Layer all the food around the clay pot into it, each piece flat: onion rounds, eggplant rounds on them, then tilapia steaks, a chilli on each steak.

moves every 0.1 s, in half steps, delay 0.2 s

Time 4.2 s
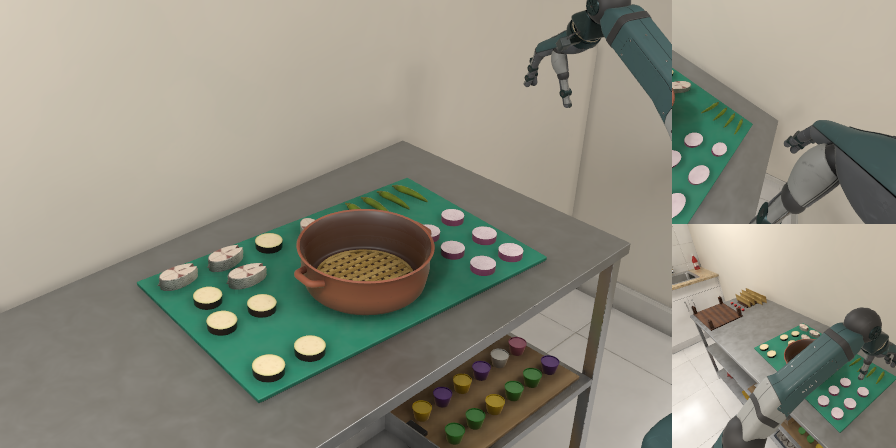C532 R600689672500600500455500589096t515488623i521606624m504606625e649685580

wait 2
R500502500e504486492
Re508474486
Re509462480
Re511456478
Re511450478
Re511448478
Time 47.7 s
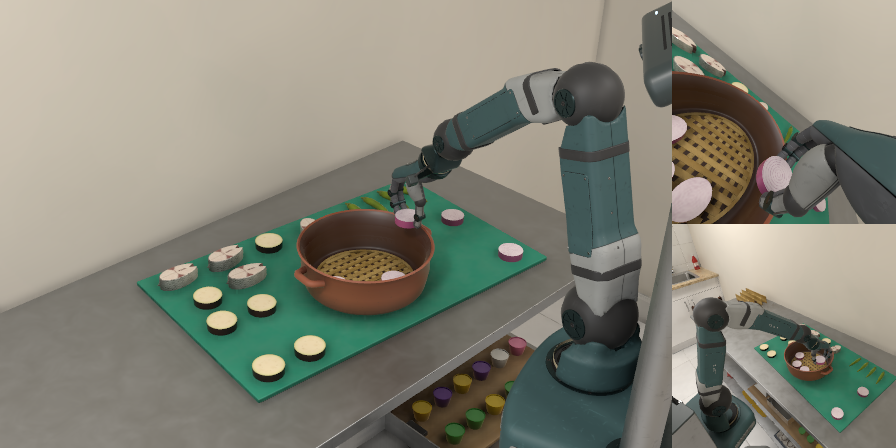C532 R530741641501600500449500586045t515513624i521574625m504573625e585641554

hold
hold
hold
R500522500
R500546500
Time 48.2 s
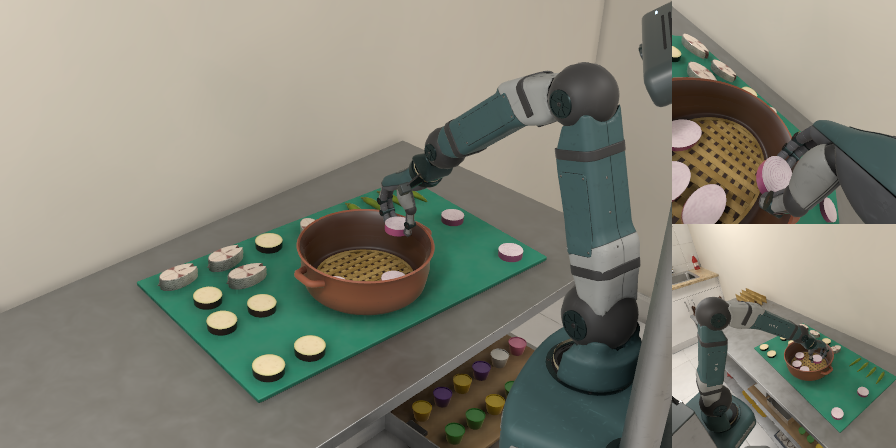C532 R525744638500600500446500584045t515513624i521574625m504573625e584641555

R500568500
R498576502
R500572500t501508499
R500560500
R500540500
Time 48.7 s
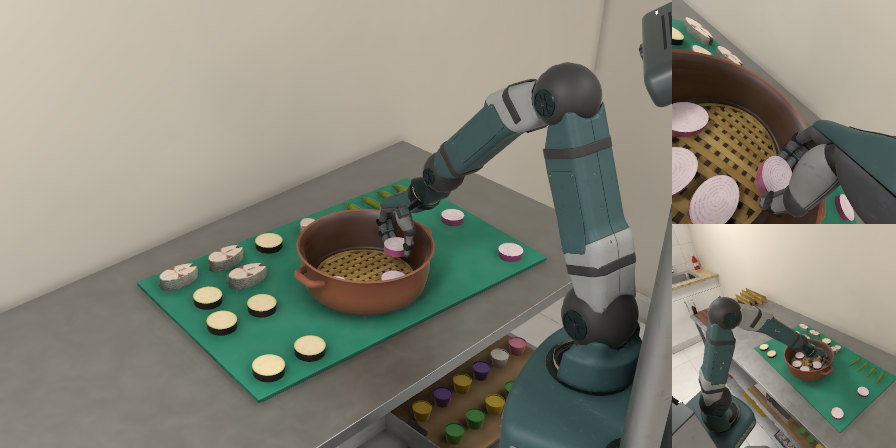C532 R525758638500600500446500584045t515513624i521574625m504573625e580644561

R500522500
R500508500
hold
hold
R500498500t500504500i500497500m500498500
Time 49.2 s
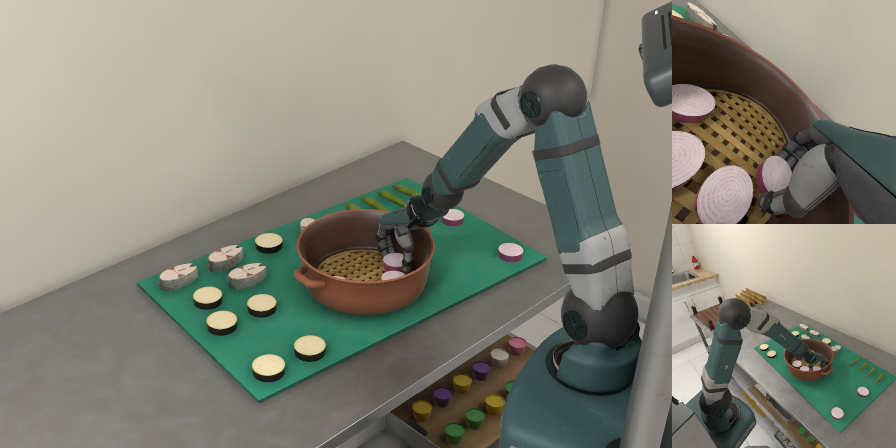C532 R525765638500600500446500584045t516513624i521574625m504573625e576647567

R500496500t500500501i500499500m500499500
R500490500t500498500i500502500m500502500
R500482500t500497500i500505500m500505500
R500470500t500491499i500513500m500515500
R502458500t500493500m500513500
R502434504t500498500i500507500m500508500
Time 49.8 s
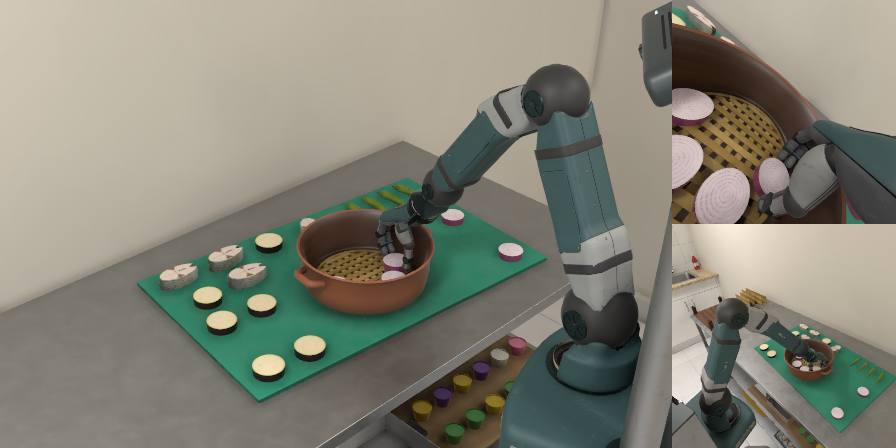C532 R525763638500600500446500584053t516510625i521578625m504576626e577646566

R506414510500502500500
R521408529500508500500
R536420551500512500500
R550448574500518500500
R559476588500520500500
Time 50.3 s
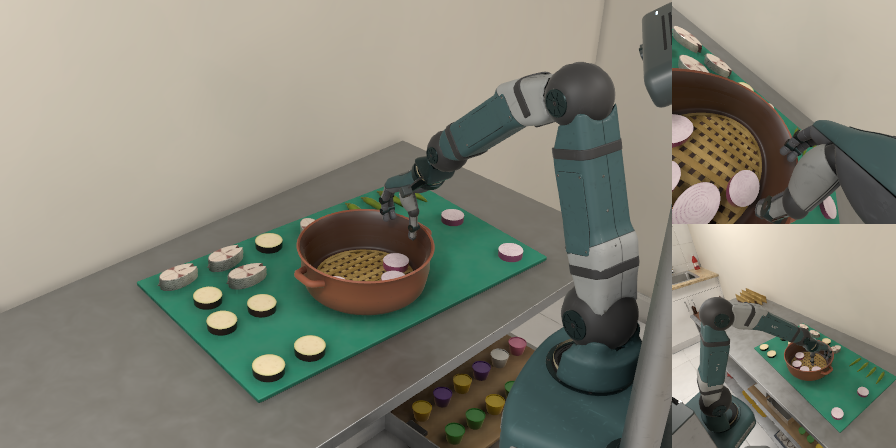C532 R528744642500600500449499586067t516506624i521587625m504587626e583642557

R565502594500520498500
R567518594500520498500
R567530592500518500500
R565540588500518500500
R563550586502516500500
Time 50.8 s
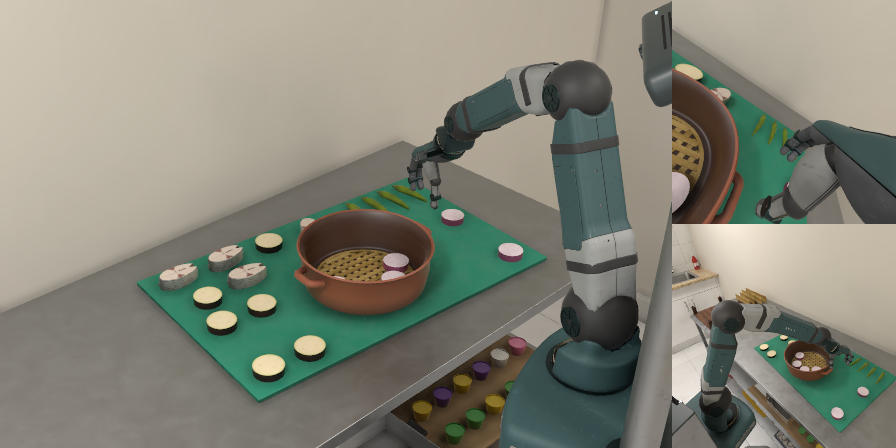C532 R542741664500600500464500593067t516506624i521587625m504587626e584644565

R561558582502514500500
R554564574502512500500
R546568563502510500500
R529562541502508500500
R517548519
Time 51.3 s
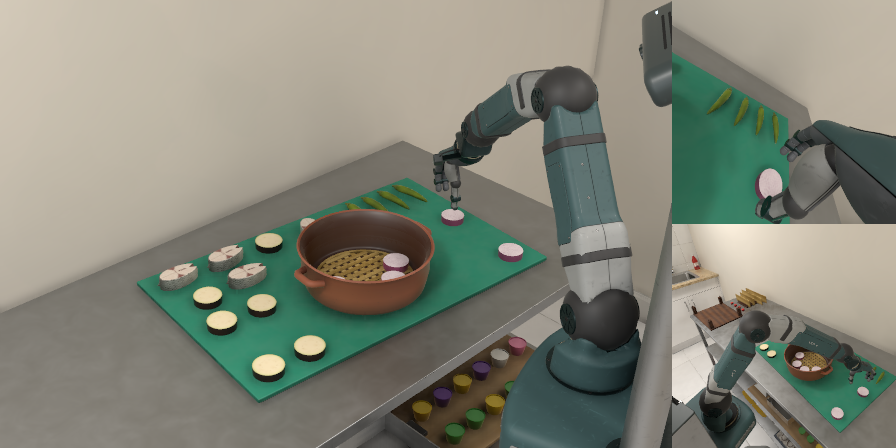C532 R557755684500600499477501597067t516506624i521587625m504587626e584654583

R506528506
R502514500
R500506500
hold
hold
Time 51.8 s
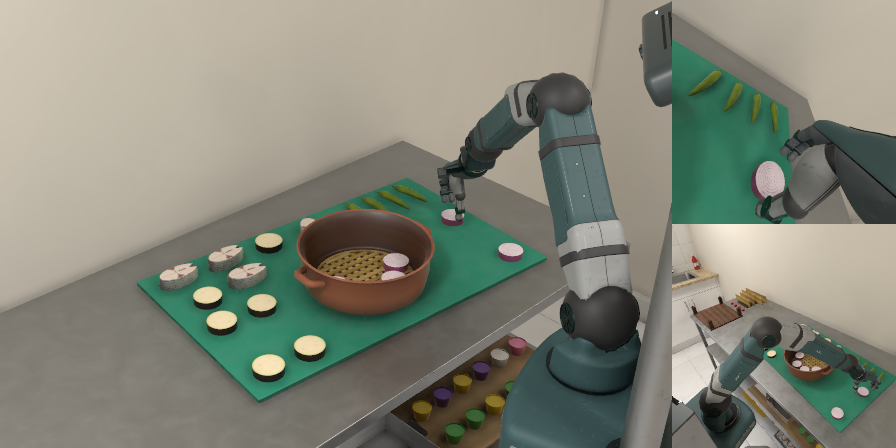C532 R560764688500600500479500598067t516506624i521587625m504587626e585660591

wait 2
R500508498t500506500i500495500m500495500
R502518498
R502524498t500505500m500495500
R500522500t499504500i500495500m500495500
R500514500t499504500i500495500m500494500
Rt500504500i500495500m500494500
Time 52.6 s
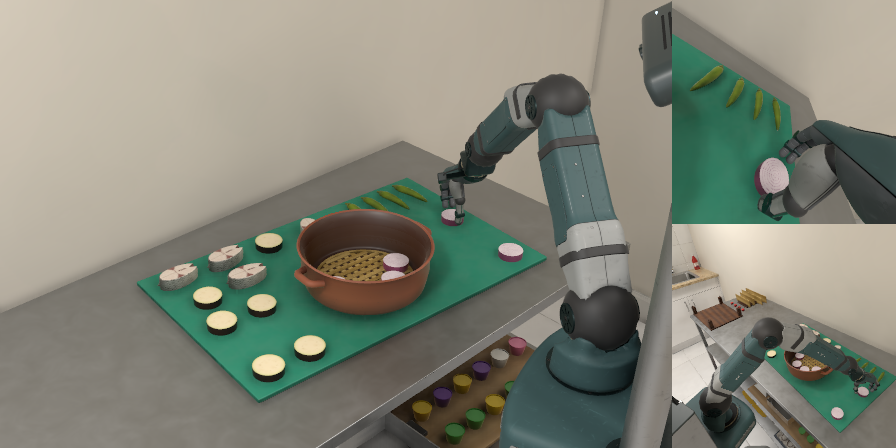C532 R560767688500600500479500598057t516511624i521583625m504582626e584661592

Rt500504500i500495500m500494500
Rt500504500i500495500m500494500
Rt500501500i500499500m500499500
Rt500505499i500498499m500499499
Rt501509499i500496499m500498499
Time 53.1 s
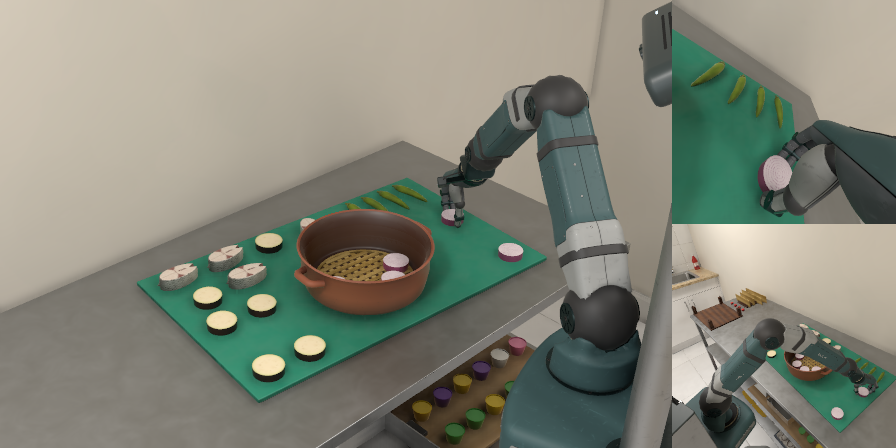C532 R560768688500600500479500598046t515515625i521576626m504574626e584661593

hold
Rt500508499i500494499m500496499
Rt500508499
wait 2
R500494500
R500486498
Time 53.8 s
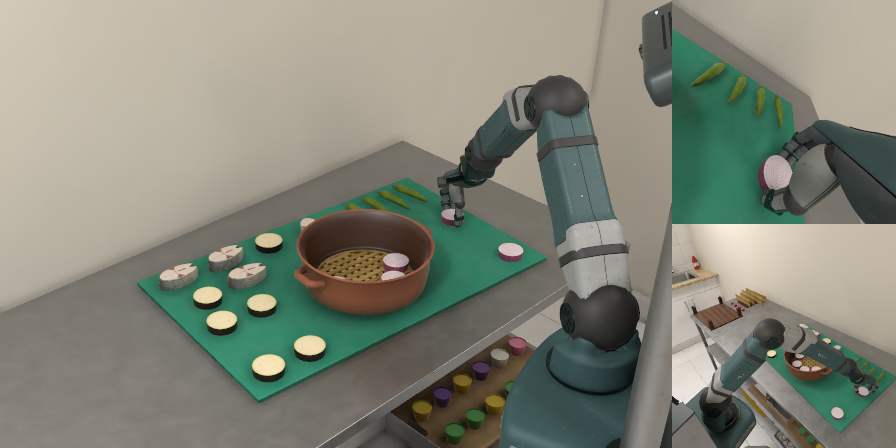C532 R560768688500600500479500598044t515516624i521575625m504574625e584661593

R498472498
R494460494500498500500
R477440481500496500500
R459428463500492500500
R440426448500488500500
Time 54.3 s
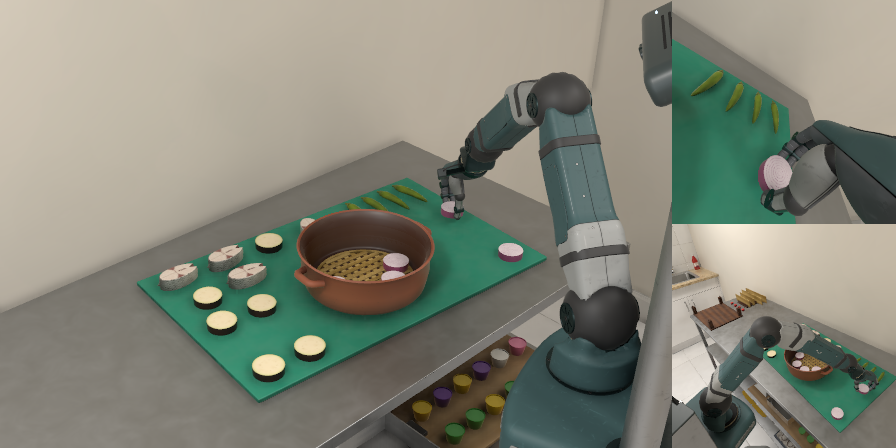C532 R559762687500600500478500598044t515516624i521575625m504574625e584659590

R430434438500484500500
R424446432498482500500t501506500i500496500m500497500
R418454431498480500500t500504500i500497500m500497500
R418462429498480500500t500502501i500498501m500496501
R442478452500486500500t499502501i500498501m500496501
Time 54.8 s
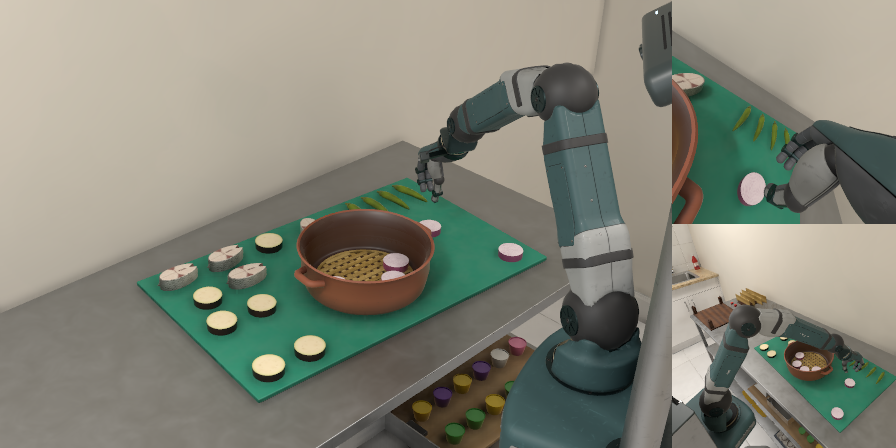C532 R543746673500600500466500594030t516524624i521569624m504570625e583650576

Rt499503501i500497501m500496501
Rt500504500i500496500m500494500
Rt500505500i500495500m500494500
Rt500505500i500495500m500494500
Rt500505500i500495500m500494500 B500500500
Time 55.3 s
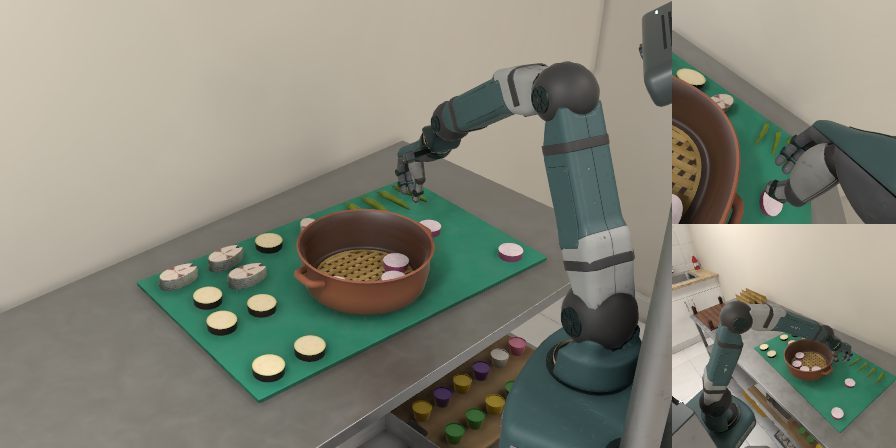C532 R534742665500600500459500591020t515529625i521565625m504563626e581647570

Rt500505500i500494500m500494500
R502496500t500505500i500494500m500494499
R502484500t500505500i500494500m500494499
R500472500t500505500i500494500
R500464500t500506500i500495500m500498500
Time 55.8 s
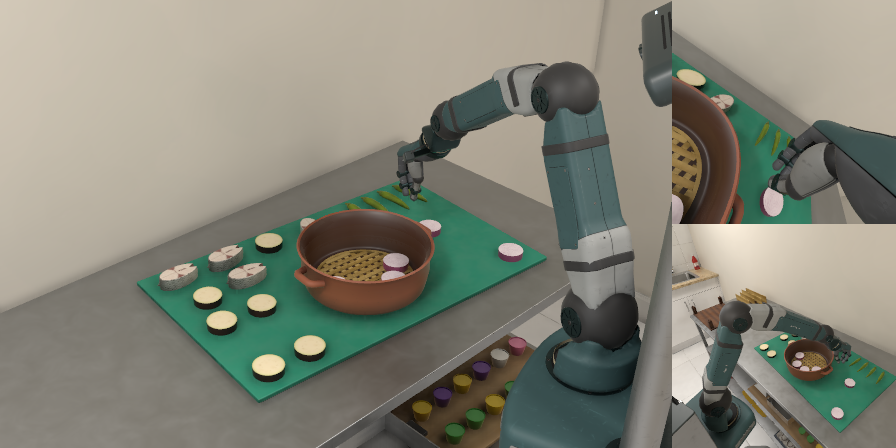C532 R534741665500600500459500591004t515536625i521556626m504553625e581647570

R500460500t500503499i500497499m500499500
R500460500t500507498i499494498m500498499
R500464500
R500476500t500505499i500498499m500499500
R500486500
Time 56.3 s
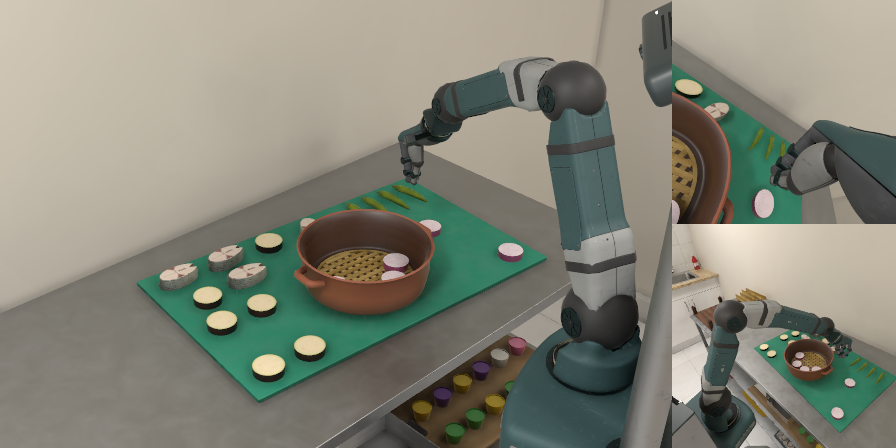C532 R534732665500600500459500591000t515540625i521549625m504549625e582645566

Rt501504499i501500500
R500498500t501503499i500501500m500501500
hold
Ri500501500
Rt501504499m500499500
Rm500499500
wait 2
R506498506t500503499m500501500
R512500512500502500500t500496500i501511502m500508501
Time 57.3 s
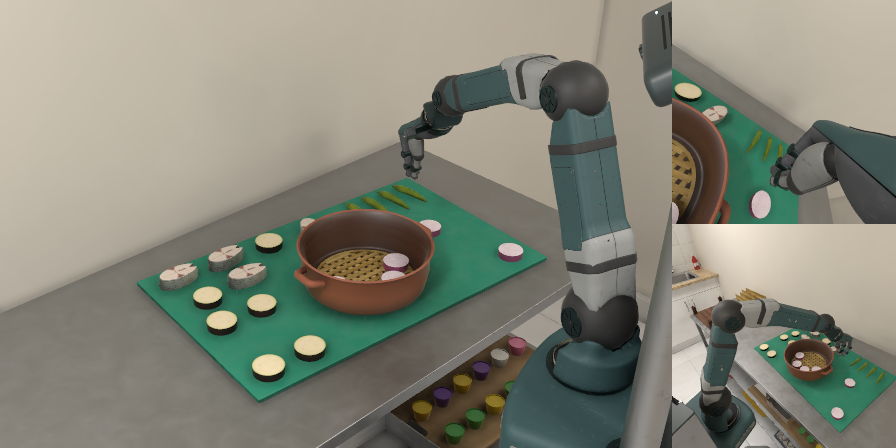C532 R534729665500600500459500591000t514540625i521549625m504550625e583644565

R519512517500504500500t500479501i502527504m500522502
R523530521500506500500t501470500i502534501m500530501
R529554527500508500500t500472499i500529499m500528499
R533574531500510500500t500484498i499517497
R535588531500508500500t500493499i499508498
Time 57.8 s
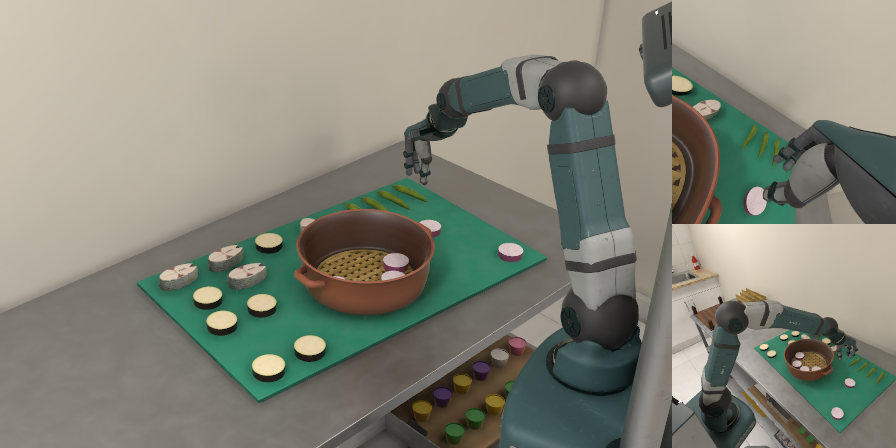C532 R537732668500600500461500592033t515522626i523570629m504570627e583645568

R531592529500508500500t501498500
R525590521500506500500
R517584515500504500500i499500499
R510564508
R506544504
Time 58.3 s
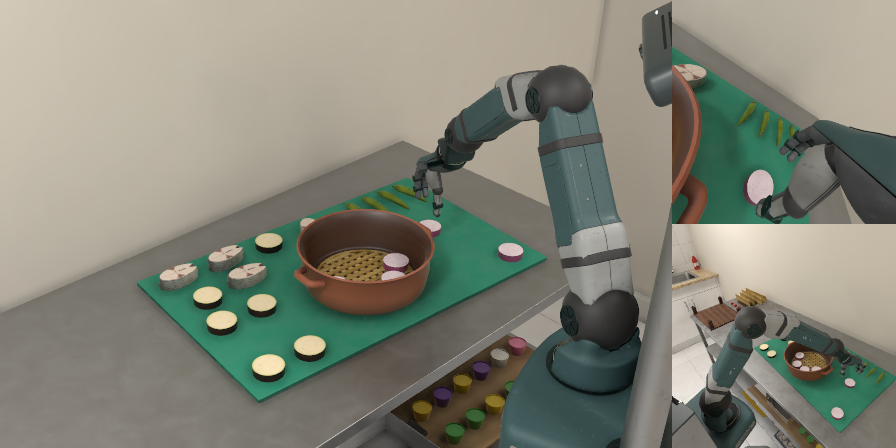C532 R545755675500600500468500595066t515506625i522587626m504587625e581652579

R502524500
R500512500
hold
hold
hold
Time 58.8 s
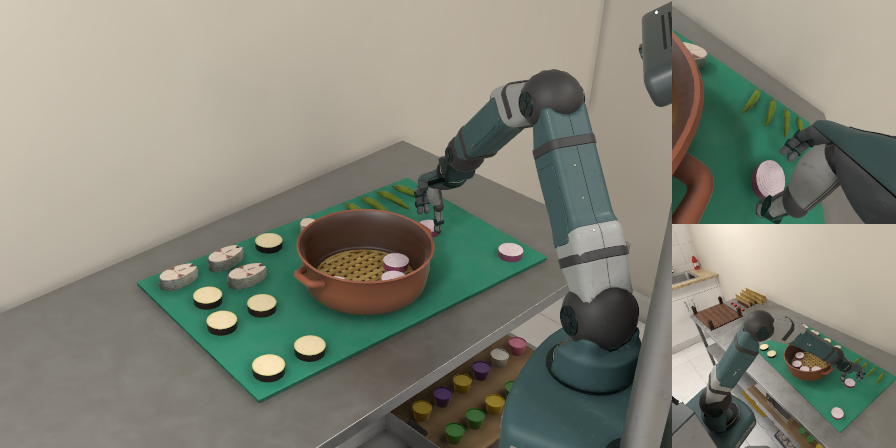C532 R546764676500600500468500595066t515506625i521587625m504587625e580656585

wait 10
R500510500t500504500i500494500m500495500
R502518500
R502524500i500494500m500495500
R500520500t500504500i500495500m500495500
R500514498i500495500m500495500
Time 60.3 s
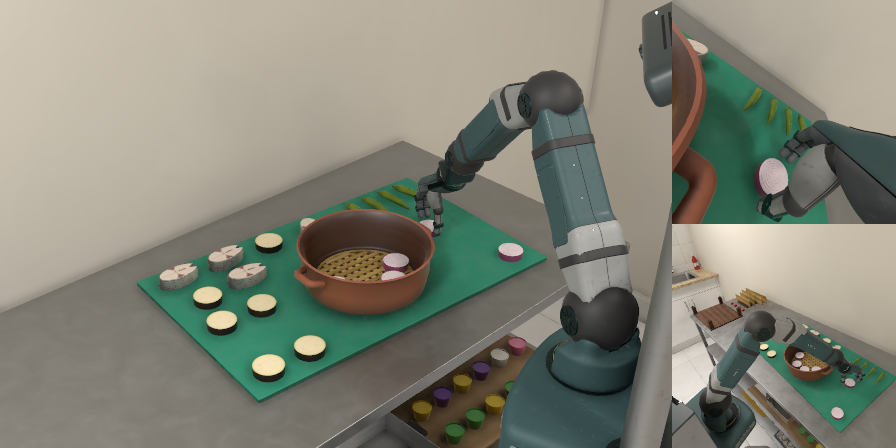C532 R546766676500600500469500595058t515509625i521582625m504583625e580657586

Rt500504500i500495500m500495500
R500500500t500504500i500495500m500495500
Rt500504500i500496500m500495500
Rt500499500i500501500m500495500
Rm500495500
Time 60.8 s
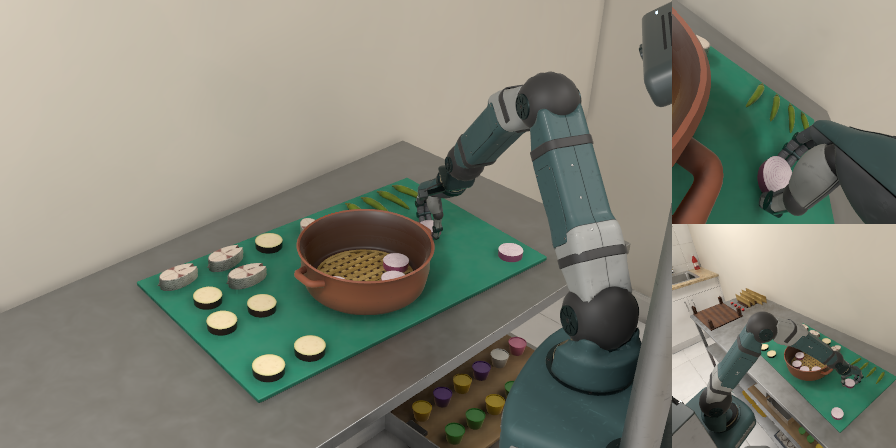C532 R546768676500600500469500595047t515514625i521575625m504575625e579658587

Rt500504500i500498500m500500499
Rt500510499i500495500m500500499
Rt500511498i500494499m500499499
Ri500494499m500496499
Rt500508499
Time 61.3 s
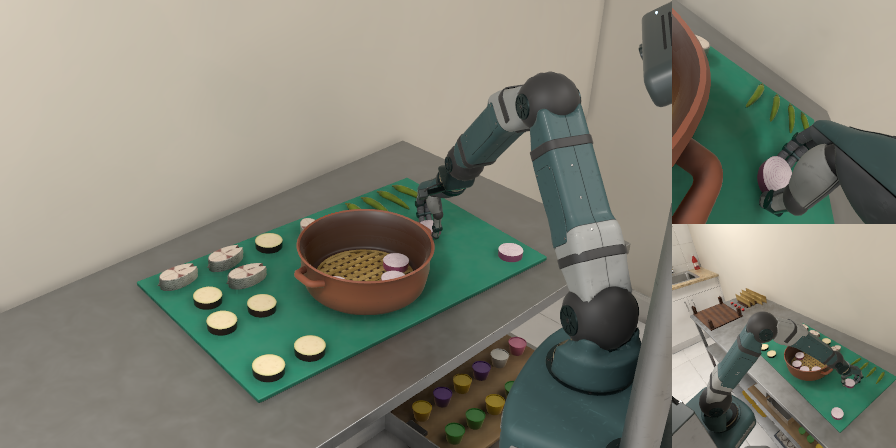C532 R546768676500600500468500595045t515515625i521575625m504574625e579658587

hold
hold
R500494500
R500486500
R500472500
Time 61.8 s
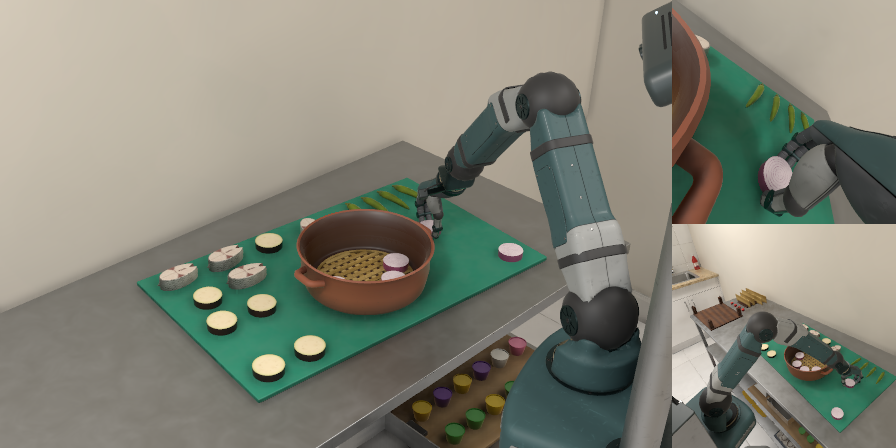C532 R546768676500600500468500595043t515515624i521574625m504573625e579658587

R498458498
R488432490500498500500
R477414479500494500500
R461408463500490500500
R444418450500486500500
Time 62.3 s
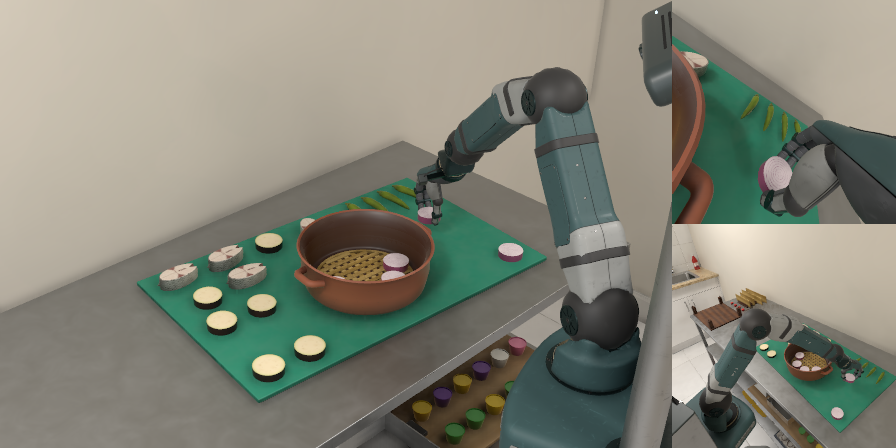C532 R544757675500600500468500595043t515515624i521574625m504573625e580654583

R430434440500484500500
R422448435500482500500
R418462429498480500500
R413474425498478500500
R409488423500476500500
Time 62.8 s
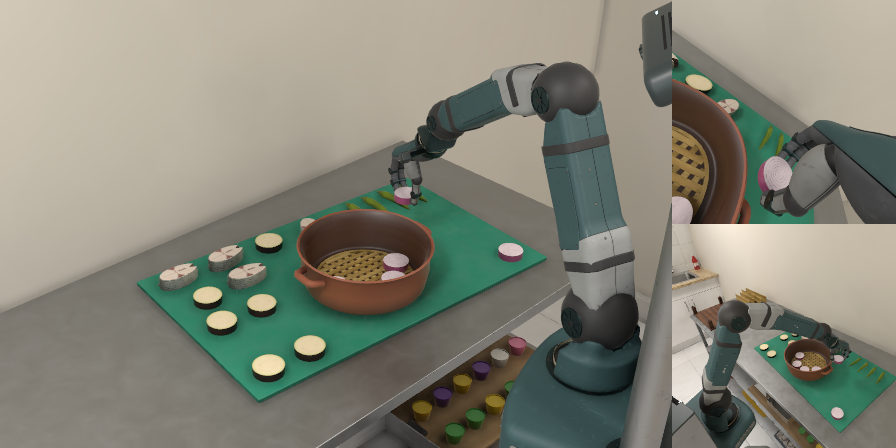C532 R529739661500600501455499589043t515515624i521574625m504573625e581646568

R409498421500476500500
R411510423498478500500
R413518425498478500500
R426526436500482500500
R442526450500486502500
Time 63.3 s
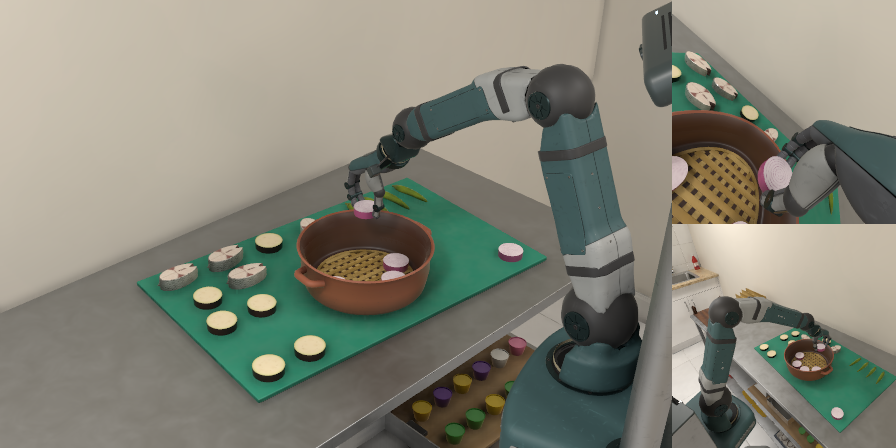C532 R508738643501600500438500578043t515515624i521574625m504573625e577644561

R461522465500490502500
R475516479
R488508488
R496502496
hold
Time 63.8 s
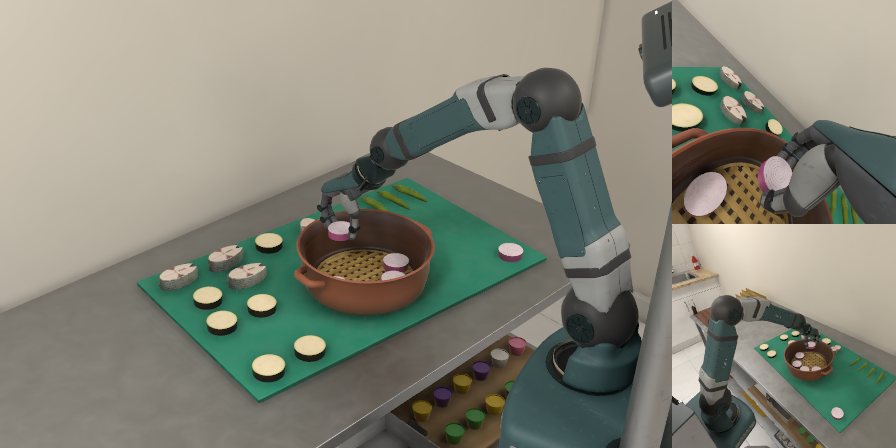C532 R497744633500600500431500572043t515515624i521574625m504573625e572645560

hold
R500522500
R500546500
R500568500
R500576500
R500572500
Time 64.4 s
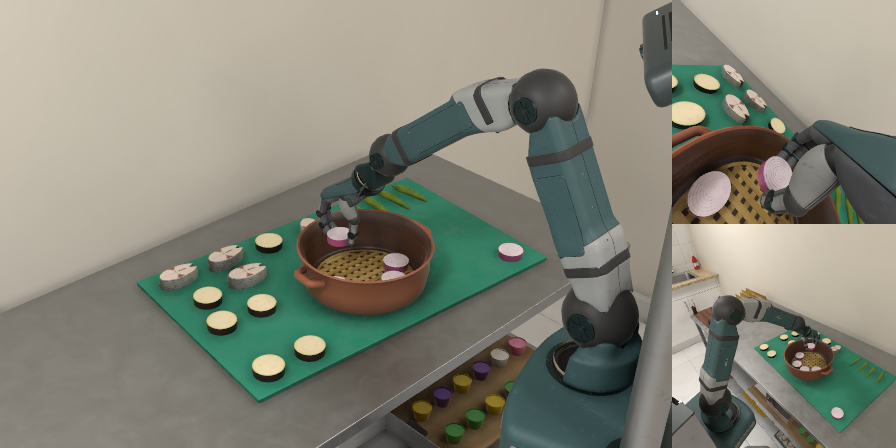C532 R497748633500600500431500572043t515515624i521574625m504573625e570647562

R500560500
R500540500
R502522500
R502508500
R500502500
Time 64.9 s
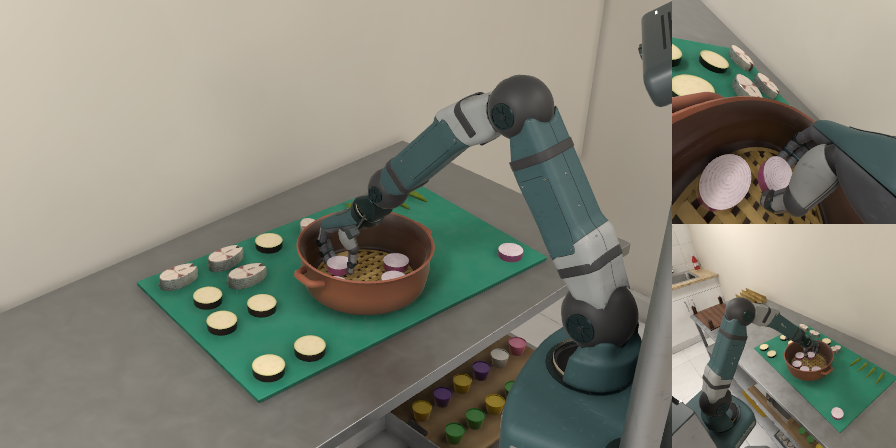C532 R496764633500600500431500572043t515515624i521574625m504573625e564651568

Rt501508499
hold
Rt501506500i500496500m500498500
R500498500t500502500i500499500m500499500
R500494500t500499500i500501500m500501500
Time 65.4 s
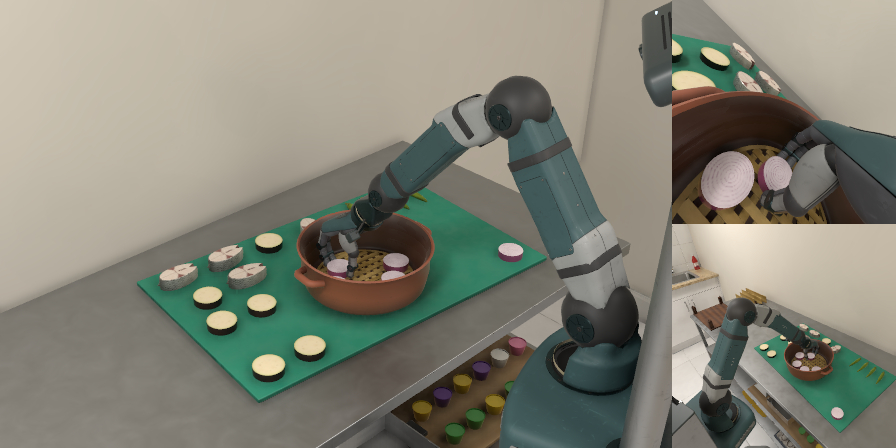C532 R496765633500600500431500572043t515515624i521574625m504573625e564652569

R500490500t500497500i500503500m500503500
R500482500t500495500i500505500m500505500
R500470500t500489500i500512500m500513500
R504456502t500494500
R522436505500504498500
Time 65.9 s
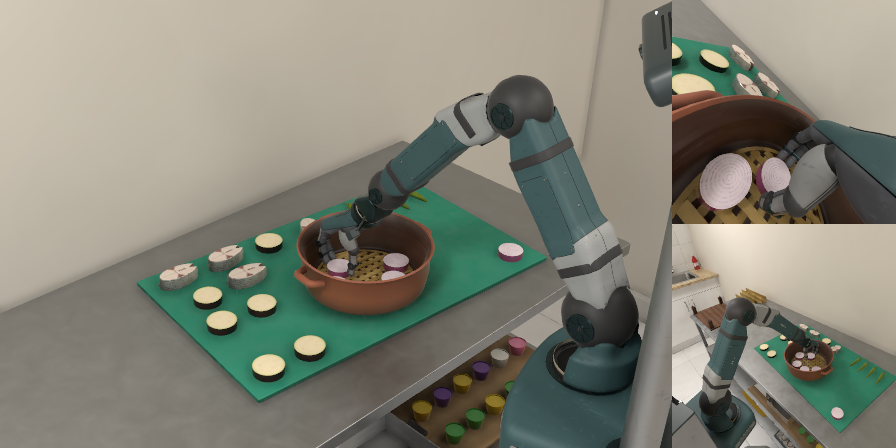C532 R496763633500600500431500572050t515512624i521577625m504576625e565651568

R546422510500508500500
R575428516500514500500
R595444519500518500500
R607460524500520498500
R613472526500522498500
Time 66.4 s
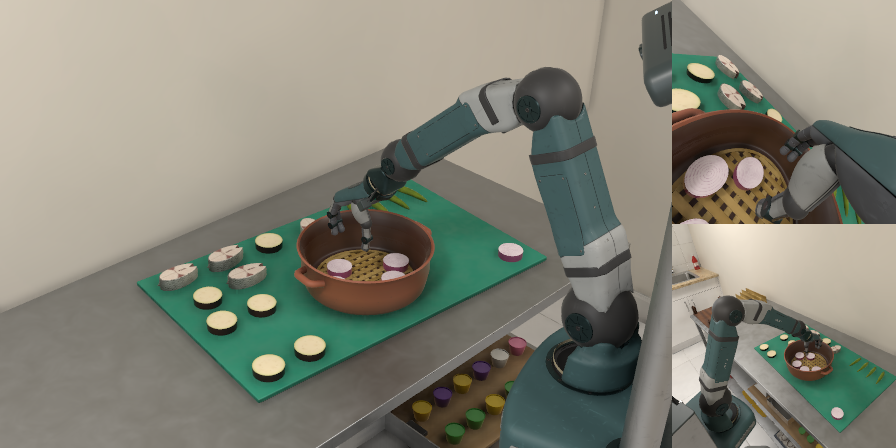C532 R505748635499600500434499576067t515506624i521588625m504587625e574645561

R617482526500524498500
R617488528500526500500
R619496530500528500500
R621502530500528498500
R621510528500528498500
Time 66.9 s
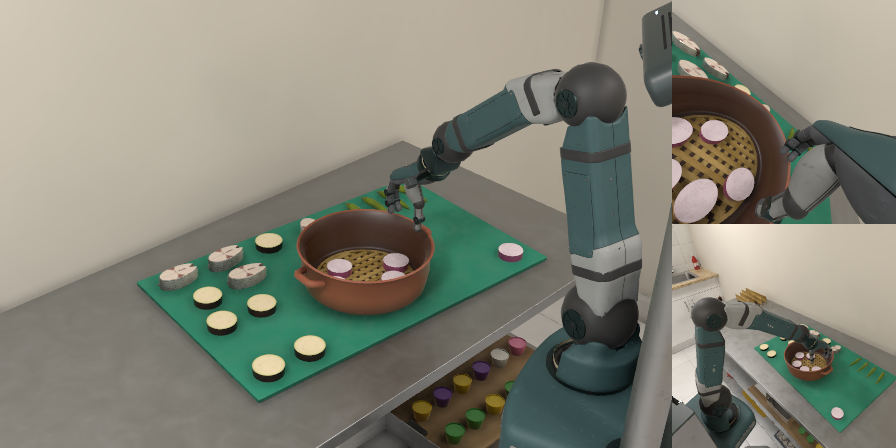C532 R532741640499600500451499587067t515506624i521588625m504587625e587640552

R621514528500528498500
R621522528500528498500
R619530528500528498500
R615542526500528498500
R607554524500526498500
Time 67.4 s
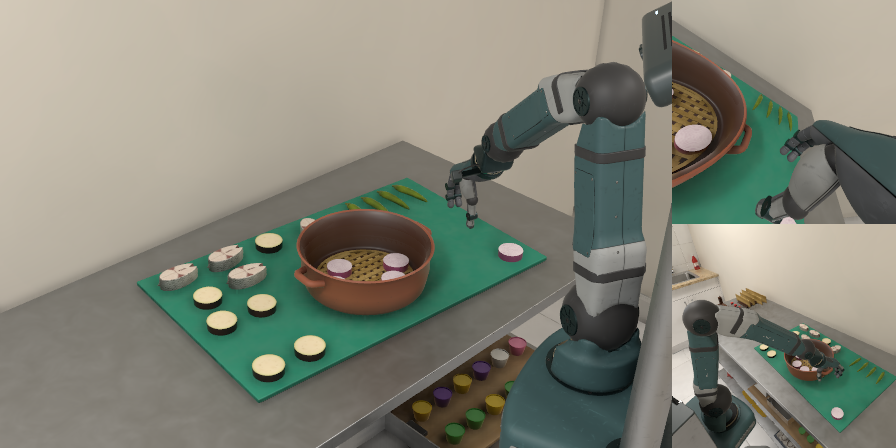C532 R561743647499600500473500596067t515506624i521588625m504587625e592639551

R589568519500520498500
R569576516500516498500
R542566509
R520548503
R508526500
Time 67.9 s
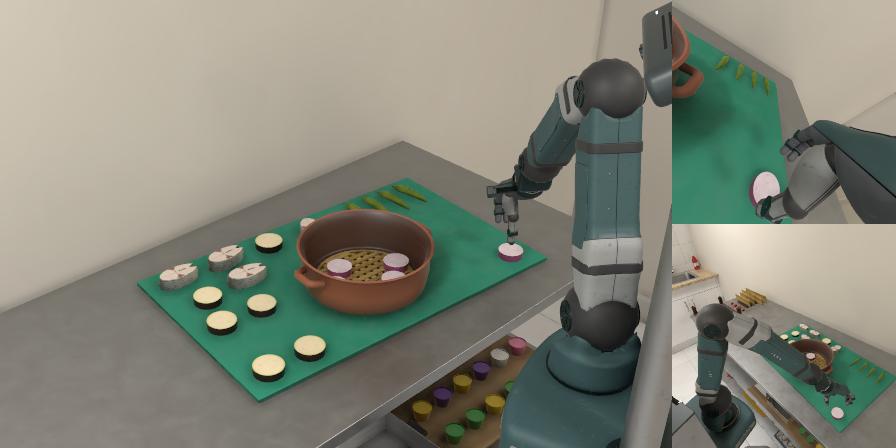C532 R583757652500600500493500600067t515506624i521588625m504587625e594642561

R504512500
R502506500
hold
hold
hold
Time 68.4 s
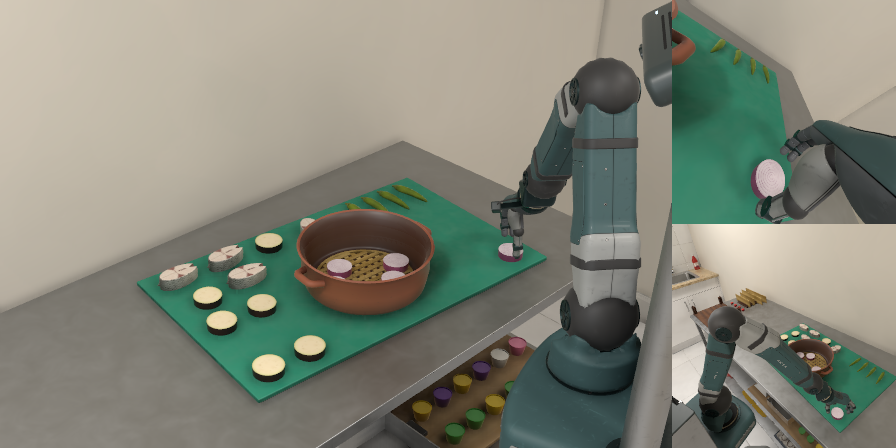C532 R586764652500600500494500600067t515506624i521588625m504587625e595644567

hold
R500508500t500506500i500495500m500495500
R498516500
R498522500t500506500i500495500m500495500
R500520500t500505500i500495500m500495500
R500514500i500495500m500495500
Rt500504500i500495500m500495500
